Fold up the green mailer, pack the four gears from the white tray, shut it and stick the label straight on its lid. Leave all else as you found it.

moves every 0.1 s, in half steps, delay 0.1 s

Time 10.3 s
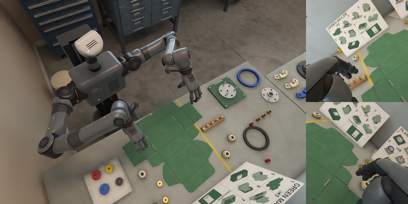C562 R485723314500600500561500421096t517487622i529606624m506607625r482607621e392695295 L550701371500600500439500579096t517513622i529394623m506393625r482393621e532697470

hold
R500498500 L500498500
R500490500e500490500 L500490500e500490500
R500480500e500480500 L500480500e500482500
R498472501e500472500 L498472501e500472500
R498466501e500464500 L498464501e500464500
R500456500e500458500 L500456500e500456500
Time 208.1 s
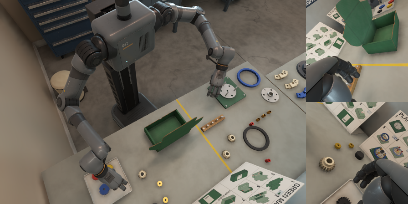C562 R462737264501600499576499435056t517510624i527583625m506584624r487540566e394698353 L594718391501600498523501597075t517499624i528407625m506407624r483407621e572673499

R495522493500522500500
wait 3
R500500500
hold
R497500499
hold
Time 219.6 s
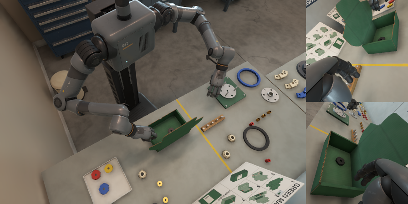C562 R492724315502600494600498505071t517503624i528591625m506591625r487540567e389695354 L593718391500600498523502597075t517499624i528407625m506407624r483407621e572673499

R425498428503508501500
R429500422503508501500
R434504416503510501500
R438508412501510502500e504496488
R441510409500508500500
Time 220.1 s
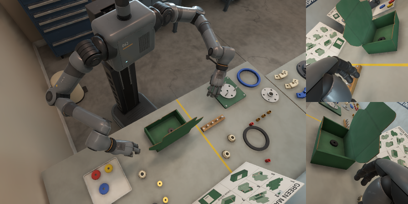C562 R471724296502600496600498496072t517503623i528591625m506591625r487540567e383690356 L594718391501600498523502597075t517499624i528407625m506407624r483407621e572673499

R446512409502508499500
R446512409503510501500
R447514411501510502500
R447518413501510502500
R450522421500510500500
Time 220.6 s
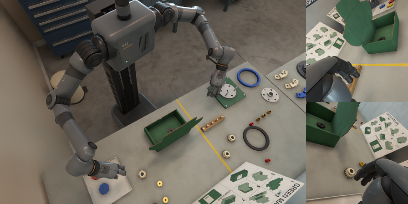C562 R456727271501600498599498488072t517503623i528591625m506591625r487540567e387688349 L594718391501600498523501597075t517499624i528407625m506407624r483407621e572673499

R455530432500508500500
R461542444501508502500
R466552457503510501500
R471556470502510499500
R483538485
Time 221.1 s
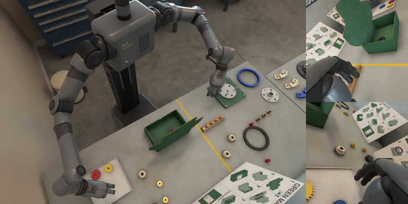C562 R444736254501600500598499480072t517503623i528591625m506591625r487540567e394687341 L593718391501600498523501597075t517499624i528407625m506407624r483407621e572673499

R494514496
hold
R501498502499500503500
hold
R500500500
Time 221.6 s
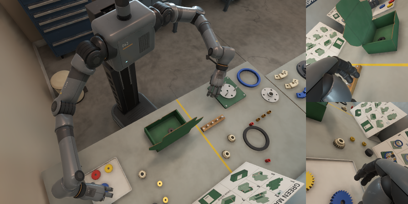C562 R442741252501600500597499477072t517503623i528591625m506591625r487540567e396688340 L593718392501600498523501597075t517499624i528407625m506407624r483407621e572673499

R500504500
R500520500
R501536502
R501540502
R503538501
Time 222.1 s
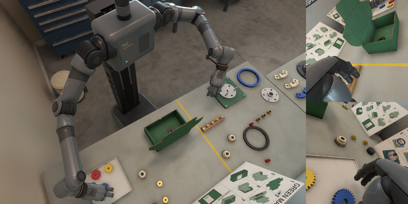C562 R442745252501600500597499477072t517503623i528591625m506591625r487540567e397689340 L593718392501600498523501597075t517499624i528407625m506407624r483407621e572673499

R503532501
R500526500
R498516501
R499508503500500500500
hold
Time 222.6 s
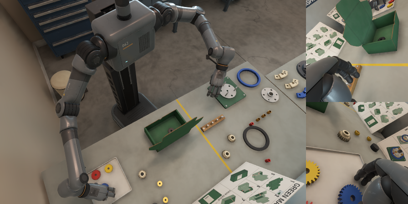C562 R443752252501600499597499477072t516503623i528591625m506591624r487540567e400691340 L594718392501600498523502597075t517499624i528407625m506407624r483407621e572673499

Rt501503500i500498500m500497500
R498508501t500506500i500496500m500495500
Ri500495500
Rt500506500i500495500m500495500
Rt501506500i500495500m500495500
Rt501506500i500495500m500495500
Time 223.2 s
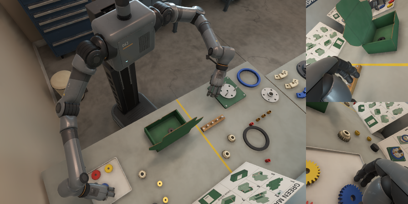C562 R443752252501600499597499477065t516505623i527587625m506586624r487540567e400691340 L594718392501600498523502597075t517499624i528407625m506407624r483407621e572673499

Rt501506500i500495500m500495500
Rt500506500i500495500m500495500
Rt500506500i499495500
Rt500506500i500495500m500496500
Rt500506500i500495500m500496500
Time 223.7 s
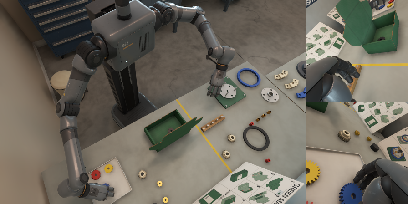C562 R443752252501600499597499477055t516509623i527583625m506579624r487540567e400691340 L594718392501600498523502597075t517499624i528407625m506407624r483407621e572673499

Ri500495500m500496500
Rt501506500i500495500m500499500
Rt501501500i500495500m500501500
hold
Rt501504500i500499500m500499500
Rt501511500i500496500m500496500r500500498
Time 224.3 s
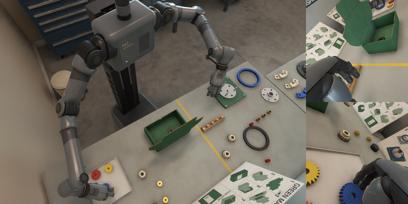C562 R443752252501600499597499477052t516510623i527580625m506578624r487540567e400691340 L594718392501600498523502597075t517499624i528407625m506407624r483407621e572673499

Rt501517499i500493500m500493499r500500497
Rt501518498i499492499m500493498r500500497
Rt501518498i499491499m500492498r500500497
Rr500500497
R498508501r500500497
Rr500500497
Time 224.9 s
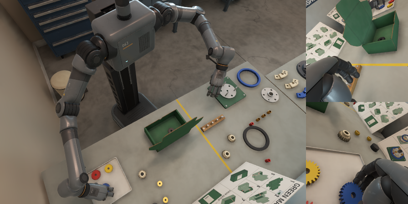C562 R443752252501600499597499477048t516513623i527580625m506576624r487540563e400691340 L594718392501600498523502597075t517499624i528407625m506407624r483407621e572673499

R498506501
R498504501r500501497
R498496501
R500484500
R500460500r500501498
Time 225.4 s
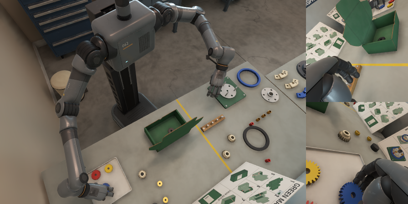C562 R443751252501600500597499477048t516513623i527580625m506576624r487541558e399691340 L594718391501600498523501597075t517499624i528407625m506407624r483407621e572673499

R500446500
R501460502
R501484502
hold
hold
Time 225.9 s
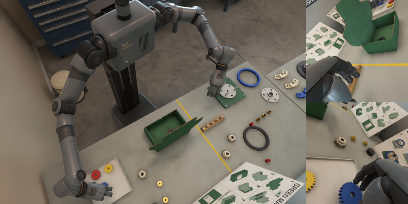C562 R443743253501600499597499477047t516514623i527580625m506575624r487542556e396689340 L594718392501600498523502597075t517499624i528407625m506407624r483407621e572673499

R512466521500496500500
R527434543500492500500
R539430562500490500500
R546446575502488499500
R553466582502488499500
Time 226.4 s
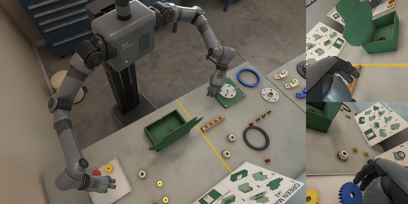C562 R449731262501600499599499483047t516514623i527580625m506575624r487542556e391688344 L593718392501600498523501597075t517499624i528407625m506407624r483407621e572673499

R557478587502488499500
R561482592502488499500
R559482593502490499500
R561484592500490500500
R562486590499488498500
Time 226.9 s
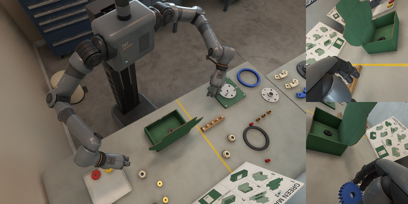C562 R464725286501600500600499493047t516514623i527580625m506575624r487542556e385690353 L594718391501600498523501597075t517499624i528407625m506407624r483407621e572673499

R566490588501488497500
R568494583502490499500
R575498578502490499500
R581502578500488500500
R582504574500488500500
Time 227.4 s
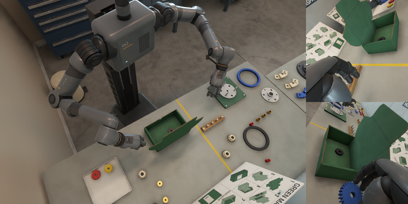C562 R483723309501600500600499503047t516514623i527580625m506575624r487542556e386692355 L593718391501600498523501597075t517499624i528407625m506407624r483407621e572673499

R584504573500488500500
R587504570502490499500
R587504570501490497500
R589504569499488498500
R586506568499488498500
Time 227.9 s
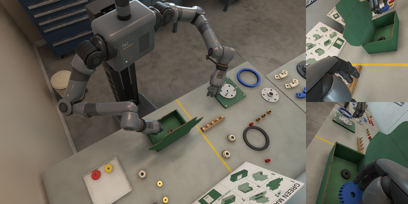C562 R506725328501600500599499514047t516514623i527580625m506575624r487542556e398697348 L594718391501600498523501597075t517499624i528407625m506407624r483407621e572673499

R582512563500490500500
R576522559500490500500e570526499
R561538547
R546552536
R530564523
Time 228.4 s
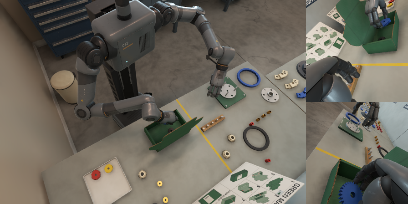C562 R526731343500600500598500521047t516514623i527580625m506575624r487542556e416704346 L594718392501600498523501597075t517499624i528407625m506407624r483407621e572673499

R518570512
R509568507
R504560505499498498500
R501548502
R498538501t502512499i499493499m500495499r500501500
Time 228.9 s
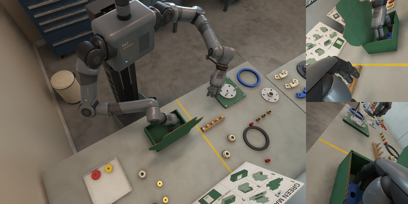C562 R530748346501600500598499522047t516514623i527580625m506575624r487542556e419707350 L594718391501600498523501597075t517499624i528407625m506407624r483407621e572673499

R499520498t501504500i500498500m500498500
Rt500499500i500501500m500501500r500499500
Ri500501500m500501500r500499500
Rt499498500i500502500m500502500
Rt500498500i500502500m500502500
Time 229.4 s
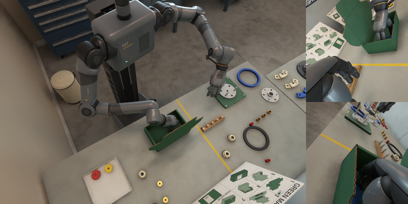C562 R530752346501600500598499522051t516512624i527582625m506577624r487542556e419708351 L594718391501600498523501597075t517499624i528407625m506407624r483407621e572673499

Rt500495500i501505500m500508500r500500502
Rt500493500i501507500m500511500r500499505
Rr500499507
Rt501497500m500505500r500499506
Rr500500505
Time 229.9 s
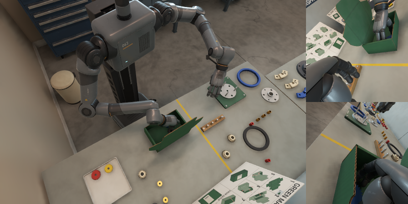C562 R530752345501600500598499522067t516505624i527589625m506588624r487541562e419708351 L594718391501600498523501597075t517499624i528407625m506407624r483407621e572673499

Rr500500503
R500494500r500500502
R499466498
R497436497
R493420494500502500500
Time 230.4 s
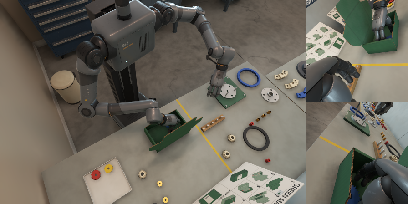C562 R530747345502600500598499522068t517504624i527589625m506589624r487540566e419708350 L594718391501600498523501597075t517499624i528407625m506407624r483407621e572673499

R488416490
R476424481501502502500e489488483
R463432471501504502500i500499500
R446452461502504499500
R431470449500504500500t500501500
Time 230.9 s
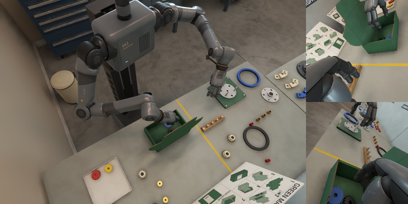C562 R524727340501600500598499519068t517504624i527589625m506589624r487540566e416704346 L594718392500600498523502597075t517499624i528407625m506407624r483407621e572673499

R419484441500504500500
R415492434501504502500
R415498434501504502500m500499500e434474519
R415500434500506500500e440476523
R415500434500506500500i500499500e444476522
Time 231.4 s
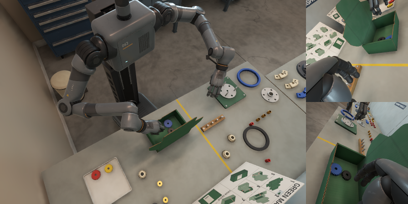C562 R502724324502600500599498516067t517505624i527588625m506588624r487540566e398697347 L593718391501600498523501597075t517499624i528407625m506407624r483407621e572673499

R414502432501504502500e451476519
R415504430501504502500e460478520
R418506431500504500500
R418508433500504500500
R418510433501504502500
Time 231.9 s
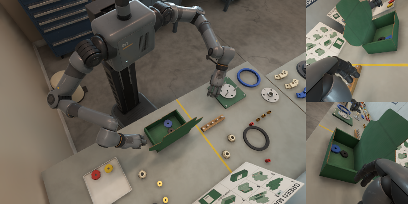C562 R479725306502600500599498512066t517505624i527588625m506588624r487540566e386691353 L594718391501600498523501597075t517499624i528407625m506407624r483407621e572673499

R420512430501506502500
R420512430
R420516432500504500500
R426520436498504501500
R437530447499506503500
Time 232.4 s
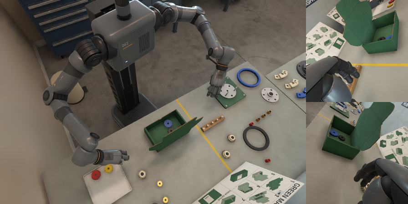C562 R457729288502600501600498507066t517505624i527588625m506588624r487540566e382687355 L594718391501600498523501597075t517499624i528407625m506407624r483407621e572673499

R447540456
R459552465500504500500
R468556474500504500500
R481538484
hold
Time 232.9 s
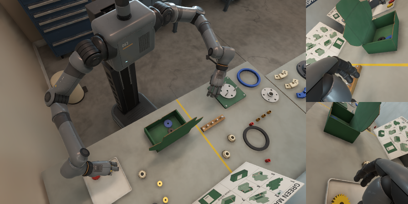C562 R445741278502600501600498504066t517505624i527588625m506588625r487540566e384688353 L593718391501600498523501597075t517499624i528407625m506407624r483407621e572673499

hold
hold
hold
R501520502
R501538504
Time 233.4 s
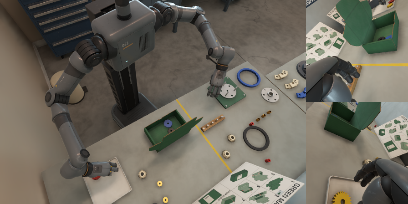C562 R445742277501600500600499504066t517505624i527588625m506588625r487540566e384689353 L594718392501600498523501597075t517499624i528407625m506407624r483407621e572673499

R504544505
R503538503
R501532504
R501526502
R501514502
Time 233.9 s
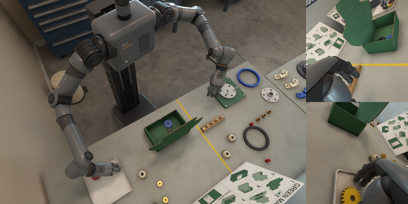C562 R446752278501600500600499504066t517505624i527588625m506588624r487540566e386692354 L594718391501600498523501597075t517499624i528407625m506407624r483407621e572673499

Rt499503500i500497500m500497500
Rt499506500i500495500m500495500
hold
R497508499t500506500i500495500m500495500
Rt500506500i500495500m500495500
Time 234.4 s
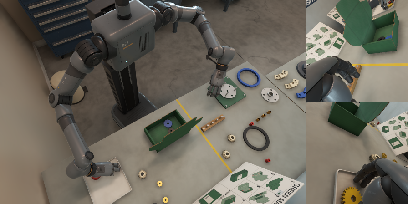C562 R446752278501600500600499503062t517506623i527584625m506584624r487540566e386692354 L594718392501600498523502597075t517499624i528407625m506407624r483407621e572673499

Rt500506500i500495500m500495500
Rt500506500i500495500m500496500
Rt500506500i500495500m500496500
Rt500506500m500496500
Rt500506500i500495500m500496500
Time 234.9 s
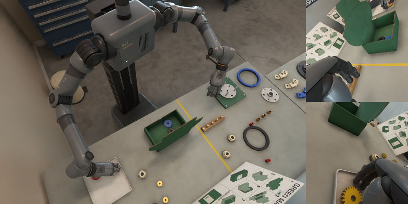C562 R446752278501600500600499504054t517508623i527580625m506577624r487540566e387692354 L594718392501600498523502597075t517499624i528407625m506407624r483407621e572673499

Rt500506500m500496500
Rt500506500i500495500m500496500
Rt500506500i500495500m500496500
Ri500495500m500496501
Rt501506501i499495500m500496501
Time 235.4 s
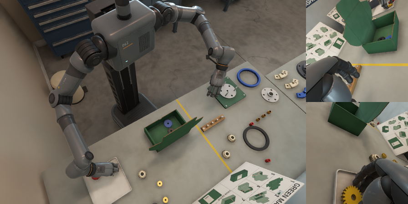C562 R446752278501600500600499504046t516512623i526577625m506571624r487540566e387692354 L594718392501600498523502597075t517499624i528407625m506407624r483407621e572673499

Rt501501500i499495500m500501500
R498510501i499494500m500501500
Rt501504500i500498500m500498500
Rt501511499i500496499m500494498r500500499
Rt501518498i500494498m500492497r500500497
Rt501520497i499492498
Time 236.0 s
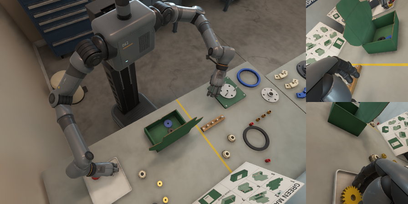C562 R446752278502600500600498504042t516512623i526572625m506569625r487540566e387692354 L594718392501600498523502597075t517499624i528407625m506407624r483407621e572673499

Rt501519498m500493499r500500497
R500508500r500500497
Rt502518498m500493498
Rr500500497
hold
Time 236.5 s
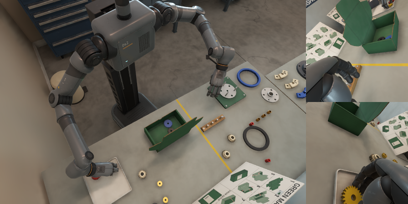C562 R446752278501600500600499503040t516513623i526571624m506568624r487540561e387692354 L593718392501600498523502597075t517499624i528407625m506407624r483407621e572673499

R498504501r500501497
R500496500
R500484500
R499460498r500501498
R498444501
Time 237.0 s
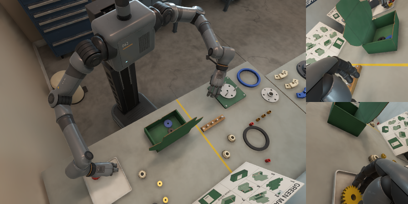C562 R446750278501600500600499504040t516514623i526572624m506569624r487541558e386692354 L594718391501600498523501597075t517499624i528407625m506407624r483407621e572673499

R499460503
hold
hold
R501500497
hold
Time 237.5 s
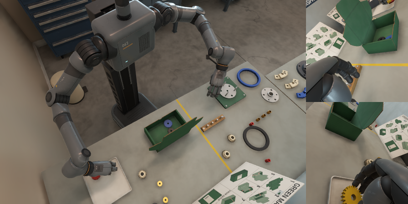C562 R446743278501600500600499504040t516514623i526572624m506569624r486542556e384689354 L594718391501600498523501597075t517499624i528407625m506407624r483407621e572673499

hold
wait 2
R500500500
hold
hold
R517466517498498501500
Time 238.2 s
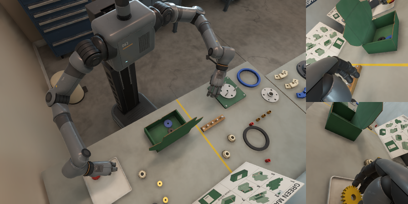C562 R446743278501600500600499504040t516514623i526572624m506569624r486542556e384689354 L594718391501600498523501597075t517499624i528407625m506407624r483407621e572673499

R538436532496496500500
R554432546496494500500
R561450554497494499500
R570466559497494499500
R574478564497494499500
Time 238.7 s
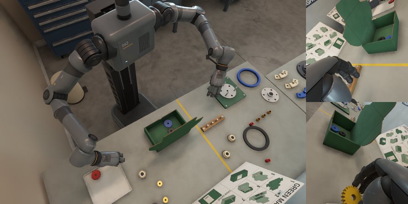C562 R458730289502600497600499508040t516514623i526572624m506569624r486542556e381688356 L594718392501600498523501597075t517499624i528407625m506407624r483407621e572673499

R577484567497494499500
R580486568497492499500
R582488567497494499500
R583488565497494499500
R584490562497494499500
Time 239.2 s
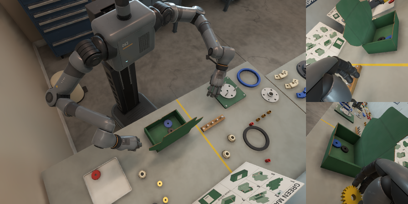C562 R479726306502600494599499514040t516514623i526572624m506569624r486542556e384690355 L593718392501600498523501597075t517499624i528407625m506407624r483407621e572673499

R587494554496494500500
R591498547495494498500
R594502539497492497500
R591514531497492499500e571530473
R583526526497494499500
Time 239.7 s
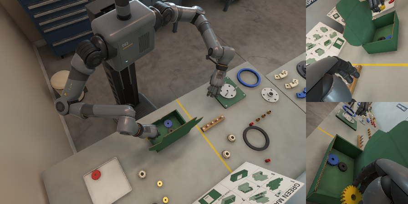C562 R504725319503600491598499520040t516514623i526572624m506569624r486542556e396695347 L593718392501600498523501597075t517499624i528407625m506407624r483407621e572673499

R569540523
R552552519
R535564512
R522568507
R510566505
